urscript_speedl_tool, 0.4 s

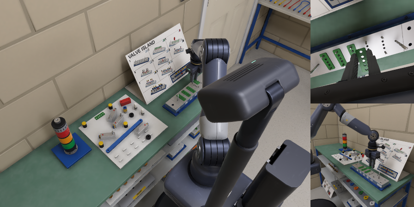R 216 1006 1039, -1 100 1, 71 0 70, 21. Base. Camera 1904, 0 76 65, 100 0 0

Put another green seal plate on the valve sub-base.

speedl(in_tool([0.001, 0.029, 0.058, 0.00, -0.01, -0.05]), a=5)
rq_move(255)
set_base([0.000, 0.000, 0.000])
